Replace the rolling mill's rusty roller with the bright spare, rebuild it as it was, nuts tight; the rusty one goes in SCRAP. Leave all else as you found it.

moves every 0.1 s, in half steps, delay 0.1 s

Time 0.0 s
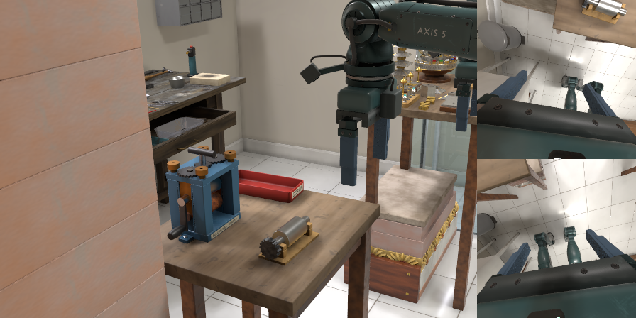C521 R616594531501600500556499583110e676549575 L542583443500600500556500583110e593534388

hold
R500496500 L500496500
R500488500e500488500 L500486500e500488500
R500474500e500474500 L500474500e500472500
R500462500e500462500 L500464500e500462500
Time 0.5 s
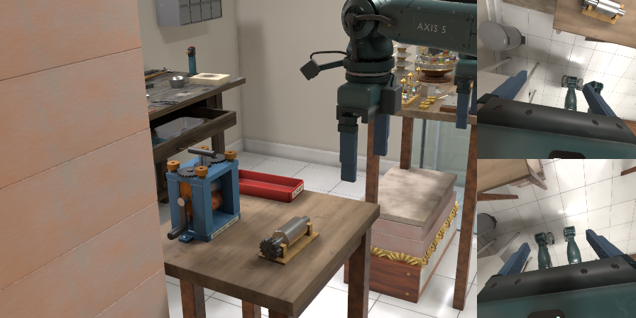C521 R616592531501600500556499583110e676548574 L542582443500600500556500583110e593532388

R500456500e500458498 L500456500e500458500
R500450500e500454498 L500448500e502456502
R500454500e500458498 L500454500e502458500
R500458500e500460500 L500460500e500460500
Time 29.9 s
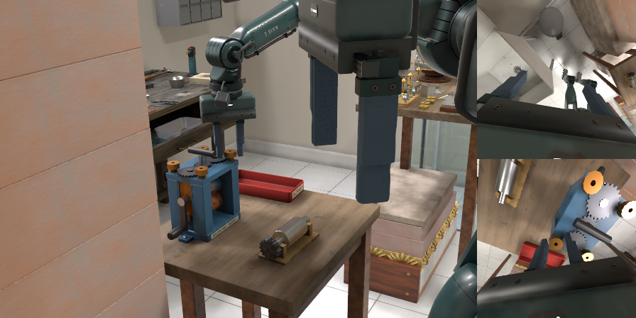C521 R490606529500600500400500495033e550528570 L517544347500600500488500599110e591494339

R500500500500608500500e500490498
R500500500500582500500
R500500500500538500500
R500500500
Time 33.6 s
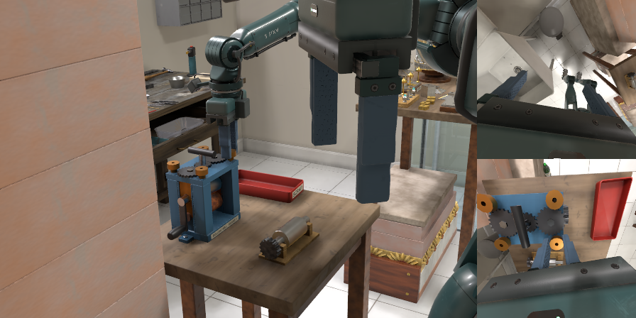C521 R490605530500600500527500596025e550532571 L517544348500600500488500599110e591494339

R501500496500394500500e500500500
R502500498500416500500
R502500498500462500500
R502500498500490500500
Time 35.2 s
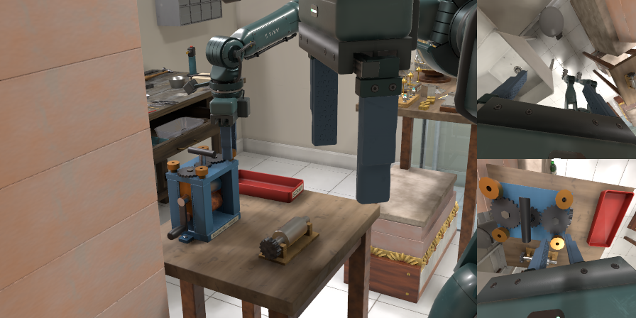C521 R490605529500600500530500595033e550532571 L517544347500600500488500599110e591494339

R500500500500604498500e498494498
R500500500498602500500
R500500500500602500500
R500500500500602500500e498494498
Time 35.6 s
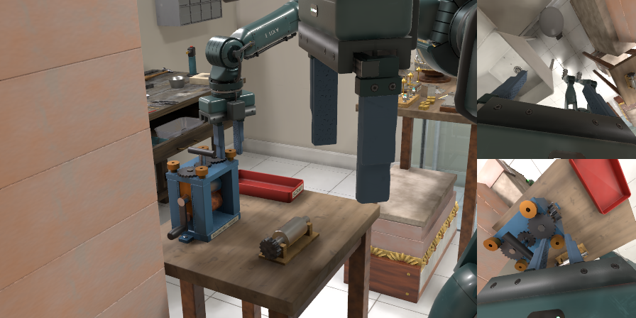C521 R490605530500600500589500545033e550532571 L517544347500600500488500599110e591494339

R500500500500600500500
R500500500500602500500
R500500500500604500500
R500500500500604500500e502494500
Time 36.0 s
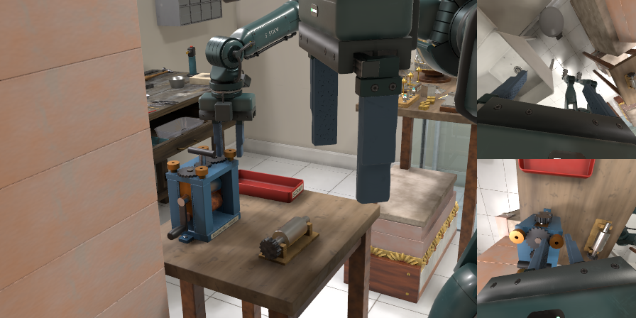C521 R490606530500600500598500479033e550531571 L517544348500600500488500599110e591494339

R500500500498600500500
R500498498498602500500
R500500500500580500500
R500502500500538500500
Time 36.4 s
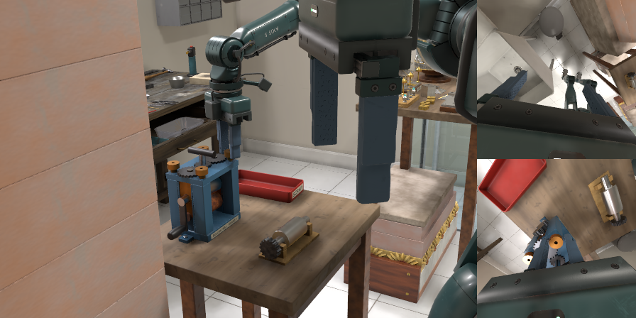C521 R490605529500600500548500412033e550531571 L517544348500600500488500599110e591494339

hold
hold
R500498500500500500467
hold
R500500500
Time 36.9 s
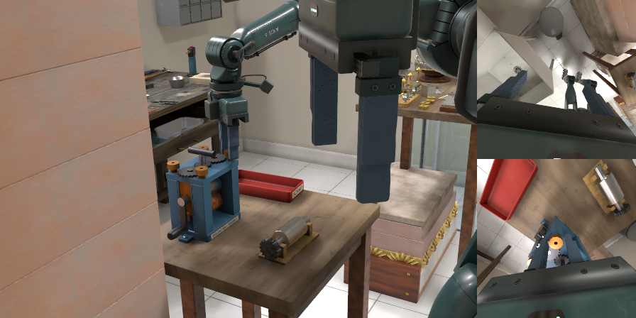C521 R490606529500600500539500408032e550531571 L517544348500600500488500599110e591494339

hold
R500500498500492500500
R500500498500454500500e498494498
R500500500500414500500
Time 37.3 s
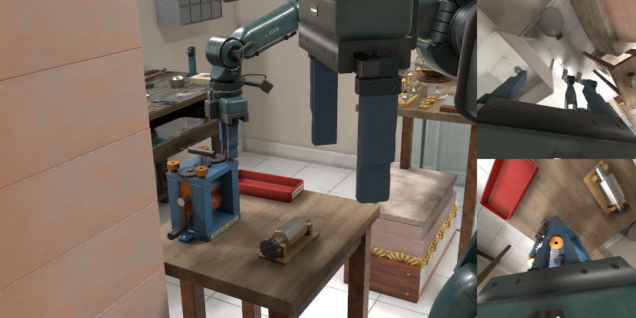C521 R490605530500600500540500408025e550531571 L517544348500600500488500599110e591494339

R500500500502396500500
R500500500502392500500
R500500500500392500500
R500500500500392502500e500500500
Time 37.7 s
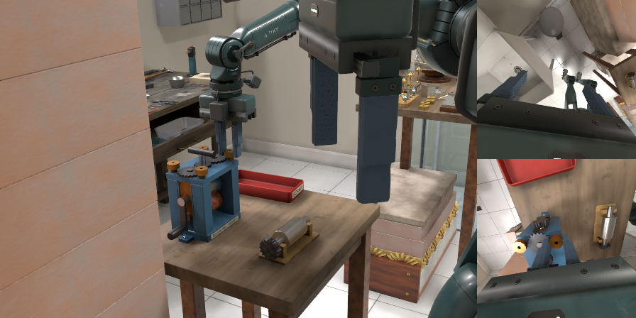C521 R490605529500600500592500460025e550531571 L517544348500600500488500599110e591494339

R498500500500394502500
R498500500500392500500
R498500500500392502500
R498500500500394502500e504498503
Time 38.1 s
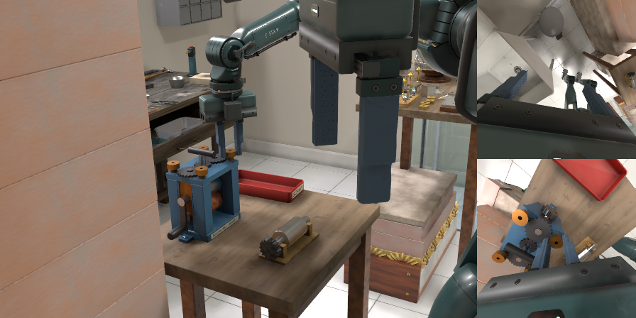C521 R491605529501600500591499540025e550532571 L517544348500600500488500599110e591494339

R496500499500394502500
R496500499500392502500
R496500499500392502500
R496500499500400502500e500500500
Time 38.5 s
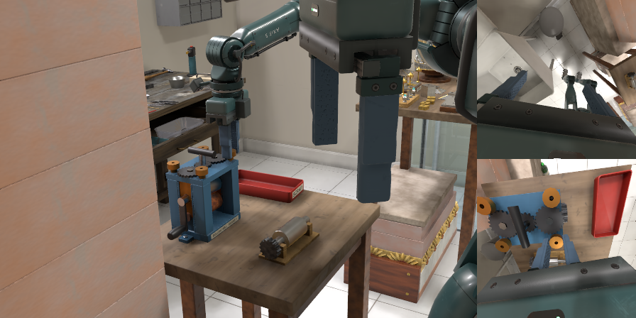C521 R491605530501600500543500590025e550532571 L517544348500600500488500599110e591494339

R496496499500438502500
R496492497500478502500
R496492497
R496494497
